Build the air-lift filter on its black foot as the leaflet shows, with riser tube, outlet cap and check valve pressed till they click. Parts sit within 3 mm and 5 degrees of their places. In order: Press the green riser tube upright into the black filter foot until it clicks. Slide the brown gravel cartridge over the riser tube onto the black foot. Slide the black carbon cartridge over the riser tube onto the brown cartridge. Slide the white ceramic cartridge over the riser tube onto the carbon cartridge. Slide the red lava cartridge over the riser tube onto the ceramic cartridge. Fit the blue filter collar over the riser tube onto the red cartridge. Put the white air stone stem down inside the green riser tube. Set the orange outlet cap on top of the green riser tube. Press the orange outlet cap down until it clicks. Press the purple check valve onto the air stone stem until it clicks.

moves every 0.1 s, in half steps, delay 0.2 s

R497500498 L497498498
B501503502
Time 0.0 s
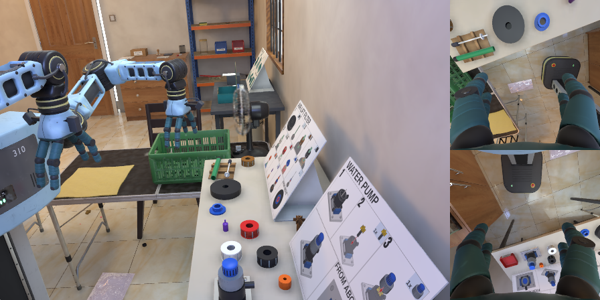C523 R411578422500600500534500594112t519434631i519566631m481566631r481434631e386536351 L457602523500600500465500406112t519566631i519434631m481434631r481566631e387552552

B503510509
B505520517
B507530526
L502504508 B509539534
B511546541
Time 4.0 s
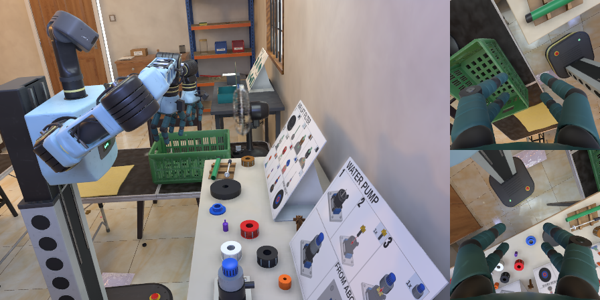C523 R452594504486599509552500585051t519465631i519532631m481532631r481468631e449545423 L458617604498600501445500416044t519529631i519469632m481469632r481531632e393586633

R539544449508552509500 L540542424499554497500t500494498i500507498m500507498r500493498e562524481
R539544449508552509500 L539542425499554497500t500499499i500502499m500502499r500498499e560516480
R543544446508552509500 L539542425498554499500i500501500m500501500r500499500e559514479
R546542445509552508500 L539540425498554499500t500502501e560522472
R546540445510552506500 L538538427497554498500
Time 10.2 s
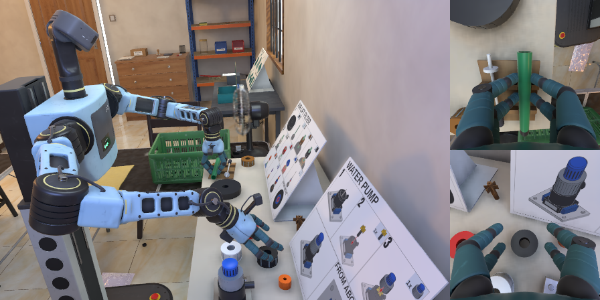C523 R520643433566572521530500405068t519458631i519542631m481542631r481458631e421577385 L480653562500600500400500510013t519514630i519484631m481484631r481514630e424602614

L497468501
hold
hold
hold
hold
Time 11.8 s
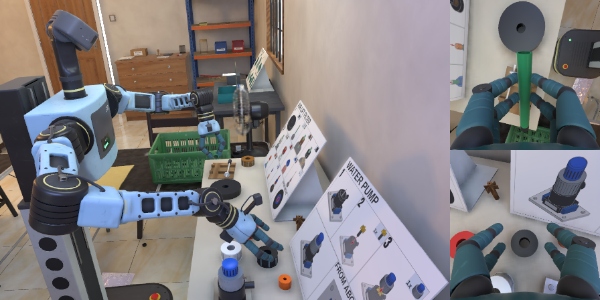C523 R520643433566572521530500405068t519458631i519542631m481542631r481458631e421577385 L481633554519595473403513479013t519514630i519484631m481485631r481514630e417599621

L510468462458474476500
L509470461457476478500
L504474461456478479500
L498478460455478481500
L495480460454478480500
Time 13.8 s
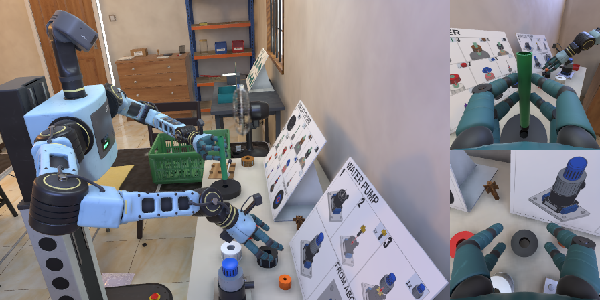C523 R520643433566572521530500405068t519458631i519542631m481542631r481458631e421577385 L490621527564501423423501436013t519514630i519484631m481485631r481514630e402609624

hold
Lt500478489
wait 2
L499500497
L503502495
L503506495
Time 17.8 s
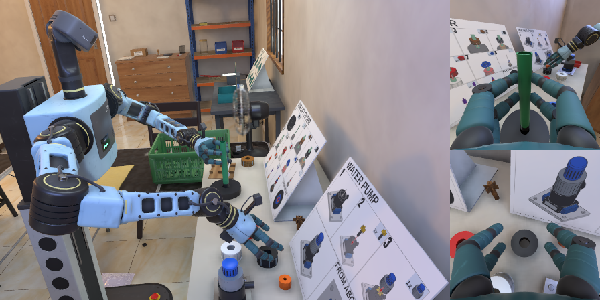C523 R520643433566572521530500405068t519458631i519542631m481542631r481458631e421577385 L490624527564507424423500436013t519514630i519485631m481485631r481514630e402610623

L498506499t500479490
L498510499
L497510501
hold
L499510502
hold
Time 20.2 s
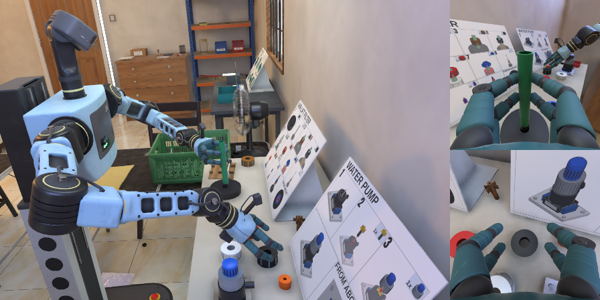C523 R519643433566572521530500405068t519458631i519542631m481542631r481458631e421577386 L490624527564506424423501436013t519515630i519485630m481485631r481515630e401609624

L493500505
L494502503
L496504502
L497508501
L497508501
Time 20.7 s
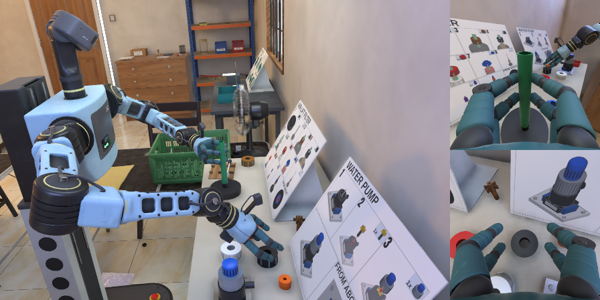C523 R520643433566572521530500405068t519458631i519542631m481542631r481458631e421577385 L489624528564507424423500436013t519515630i519485630m481485630r481515630e401608624

hold
hold
hold
L499502502
L499500502
L500498500
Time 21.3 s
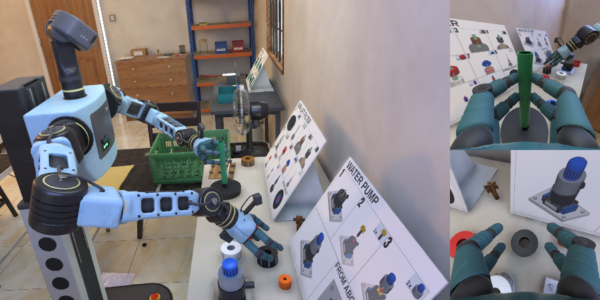C523 R519643433566572521530500405068t519458631i519542631m481542631r481458631e421577386 L489624528564506424423501436013t519515630i519485630m481485630r481515630e401608624

hold
L498500499
L498502499
L498504499
L497508501
hold
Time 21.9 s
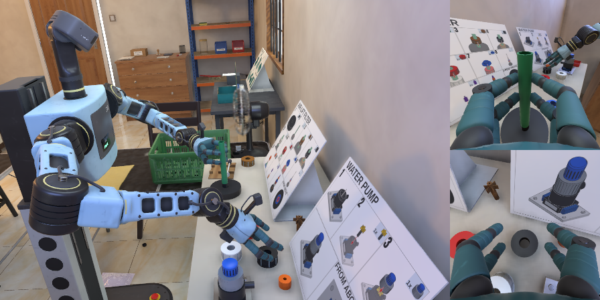C523 R520643433566572521530500405068t519458631i519542631m481542631r481458631e421577385 L489624528564507424423500436013t519515630i519485630m481485630r481515630e401609624

hold
hold
hold
L500500500
L500494500
L502492497502500504500
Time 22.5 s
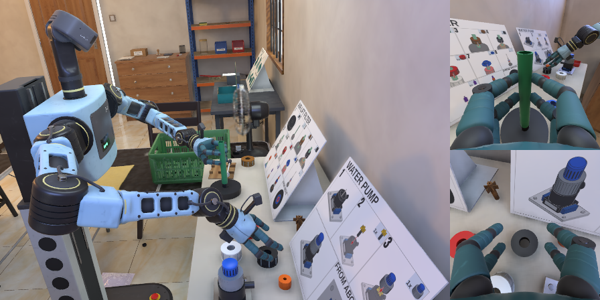C523 R519643433566572521530500405068t519458631i519542631m481542631r481458631e421577386 L489624528564507424423501436013t519515630i519485630m481485630r481515630e401608624

L503492495502500504500
L503492495502500504500
hold
hold
hold
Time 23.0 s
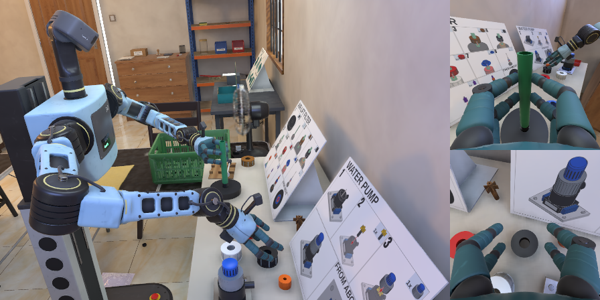C523 R520643433566572521530500405068t519458631i519542631m481542631r481458631e421577385 L490623527564509424423500436013t519515630i519485630m481485630r481515630e401610623

hold
L497502501
L498504499
L498506499
L498506499
L497508501
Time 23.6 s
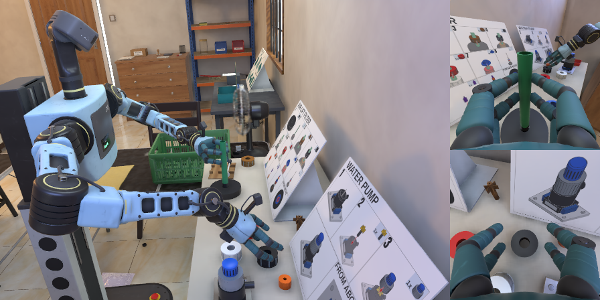C523 R520643433566572521530500405068t519458631i519542631m481542631r481458631e421577385 L490624527564510424423500436013t519515630i519485630m481485630r481515630e401611623

L497510501
hold
hold
hold
hold
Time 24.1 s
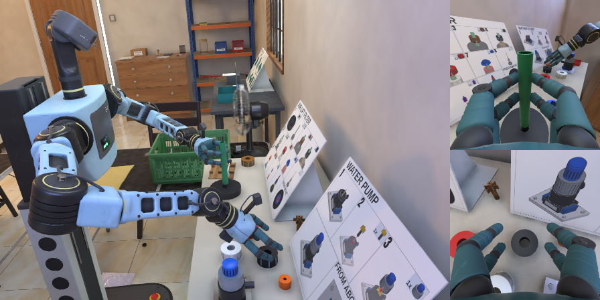C523 R519643433566572521530500405068t519458631i519542631m481542631r481458631e421577385 L490624527564509424423500436013t519515630i519485630m481485630r481515630e401610623

L499504502
L497502501
hold
L496502502t499479490i501538472m501538473r501464477
hold
L496504502
L499506502i501538473m501538473r501464477
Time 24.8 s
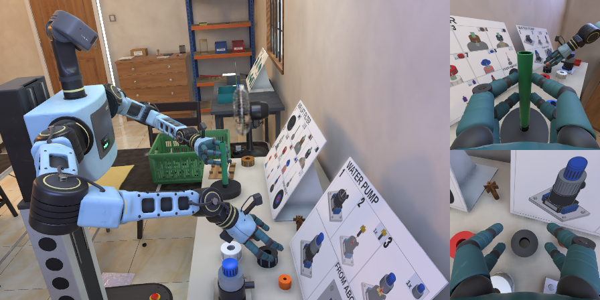C523 R520643433566572521530500405068t519458631i519542631m481542631r481458631e421577385 L490624527564509424423500436013t518515630i519485630m481485630r481515630e401610623

L499508502
L499510502
L500512500
L500512500
hold
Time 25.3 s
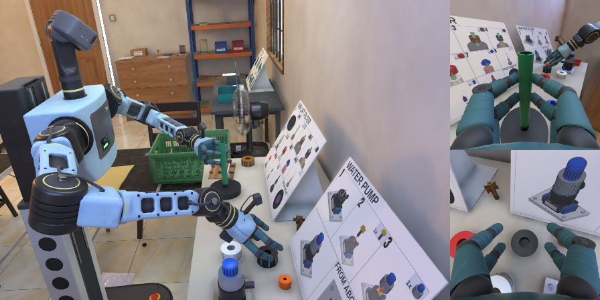C523 R519643433566572521530500405068t519458631i519542631m481542631r481458631e421577385 L490624527564509424423500436013t518515630i519486630m481485630r481515631e401610623

hold
L499502502
L499494502
L499492502
L500490500
L497492501i501537474m501537474r501464476
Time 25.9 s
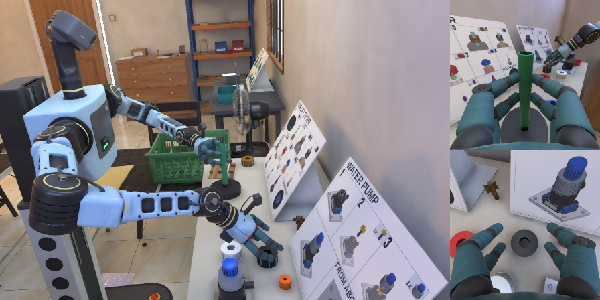C523 R520643433566572521530500405068t519458631i519542631m481542631r481458631e421577386 L490624527564509424423500436013t518515630i519486630m481485630r481515631e401610623

L496496500
hold
L497504501
hold
hold
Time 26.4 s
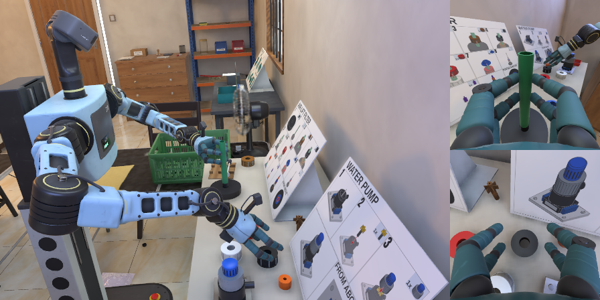C523 R520643433566572521530500405068t519458631i519542631m481542631r481458631e421577385 L490623527564510424423500436013t518515630i519486630m481485630r481515631e401610623

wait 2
L498498499
L497498498
hold
L497500498
hold
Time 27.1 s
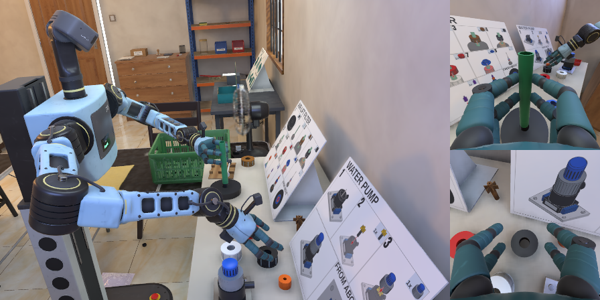C523 R520643433566572521530500405068t519458631i519542631m481542631r481458631e421577385 L490624527564510424423500436013t518515630i519486630m481485630r481515631e401611623

L497502501
L497502501
L497504501
L497504501
L497506501
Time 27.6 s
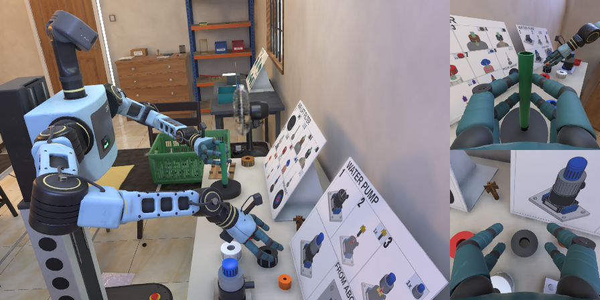C523 R520643433566572521530500405068t519458631i519542631m481542631r481458631e421577385 L490624527564510424423500436013t518515630i519486630m481485630r481515631e401611623

hold
hold
hold
hold
L498506499
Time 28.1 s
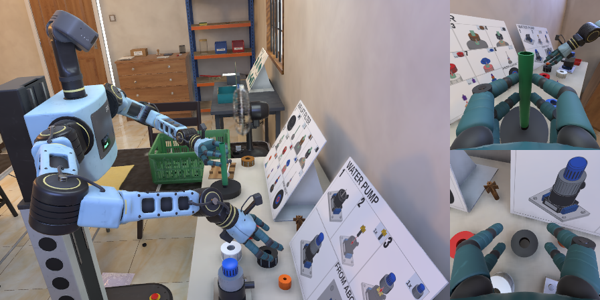C523 R520643433566572521530500405068t519458631i519542631m481542631r481458631e421577385 L490625527564510424423500436013t518515630i519486630m481485630r481515631e401610623

L498512499
L498518499
L497518501
L497520501
L497522501
L499522502
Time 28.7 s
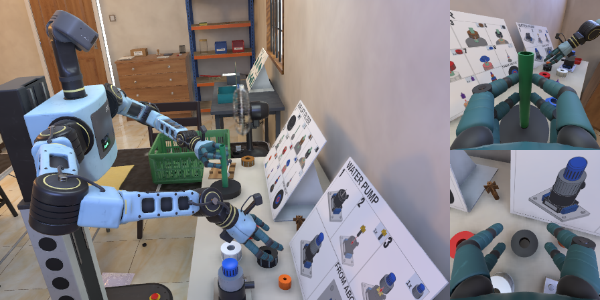C523 R520643433566572521530500405068t519458631i519542631m481542631r481458631e421577385 L490627527564509424423500436013t518515630i519486630m481485630r481515631e402610623

hold
Lt500475487i500536477m500536477r500463476
hold
L497512501
L497504501
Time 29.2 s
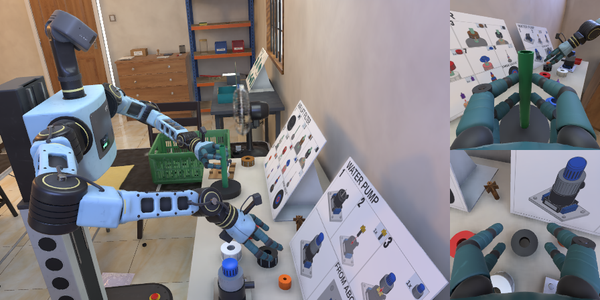C523 R519643433567572521530500405068t519458631i519542631m481542631r481458631e421577386 L490628527564508424423500436013t519515630i519485630m481485630r481515631e403609623

L497498501
L497492501
hold
hold
hold
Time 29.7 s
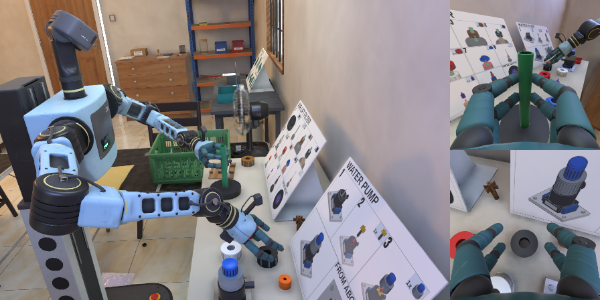C523 R520643433566572521530500405068t519458631i519542631m481542631r481458631e421577385 L490628527564510424423500436013t518515630i519485630m481485630r481515631e401610623

L497494501
hold
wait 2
L497498501
L497502501t500481491i500529484m500529484r500471484
Lt500493498i500511496m500511496r500489496
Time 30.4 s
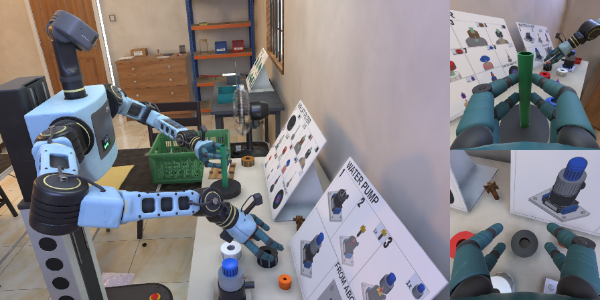C523 R520643433566572521530500405068t519458631i519542631m481542631r481458631e421577385 L490627527564510424423500436013t518515630i519485630m481485630r481515631e401610623

Lt500501500i500499500m500499500r500501500
Lt500503500i500497500m500497500r500503500
Lt500505500i500495500m500495500r500505500
Lt500508500i500492500m500492500r500508500
Li500494500
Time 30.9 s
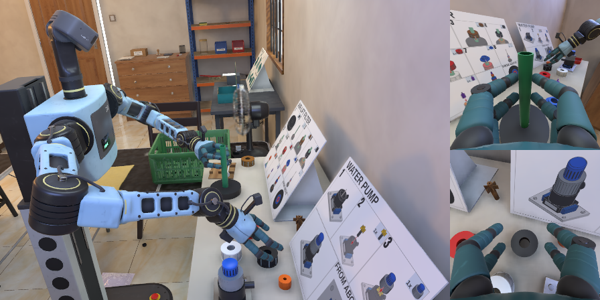C523 R520643433566572521530500405068t519458631i519542631m481542631r481458631e421577385 L490627527564509424423500436021t518519630i519482631m481482631r481518631e402610623

Lt500503500m500496500r500504500
hold
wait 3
L480496518t500513500i500487500m500487500r500513500
L467496541t500518500i500482500m500483500r500517500
L468498574506492506500m500485500r500515500
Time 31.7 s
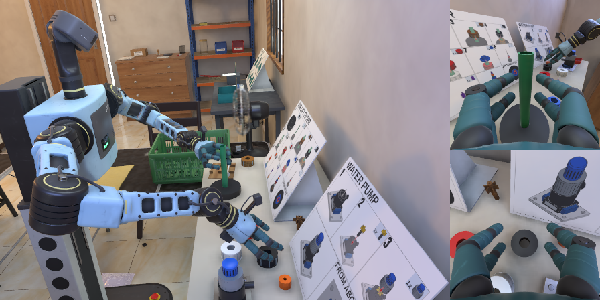C523 R520643433566572521530500405068t519458631i519542631m481542631r481458631e421577385 L489628528564510424423500436037t518527631i519474631m481473631r481527631e401609623

L482504591510484510500i500491500
L503508587515480513500e426520503
Re505492503 L520514574515478513500e447536492
L531516566514476515500e446578466
L544520572515470518500
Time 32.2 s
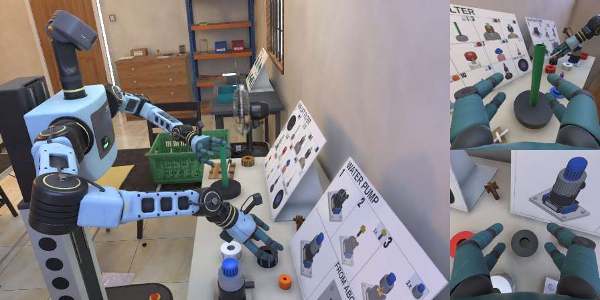C523 R519643433566572521530500405068t519458631i519542631m481542631r481458631e421577385 L487629542569518430429500429068t518542631i519458631m481459631r481541631e391604628

L555526580517464522500
L563530594518460524500
L566530601517458526500
L566528605516456528500
L561524607514456527500
